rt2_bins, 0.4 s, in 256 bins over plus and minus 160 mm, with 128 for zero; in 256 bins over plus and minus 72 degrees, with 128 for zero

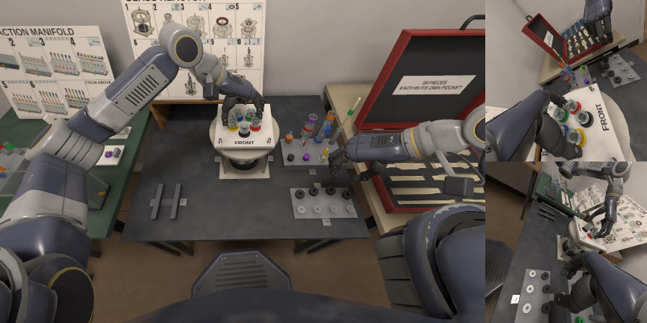R 301 -278 165, -1 0 -100, 51 86 -1, 33, tips 15 22 124, 23 71 126, 6 71 125, -10 40 66, -22 39 60. L 494 -38 182, -1 -1 -100, -24 97 0, 86, tips 14 2 124, 24 -98 126, 7 -99 125, -10 -43 56, -22 -41 51. Base. Camera 102 -7 570, 53 -4 -84, -8 -100 0

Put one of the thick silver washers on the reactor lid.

0 115 170 64 128 128 136 166 128 128 128 128 128 128 128 128 128 128 128 128 128 128 128 123 143 161 128 128 129 0 128 131 128 128 124 127 128 126 128 129 131 133 128 129 134 128 128 128
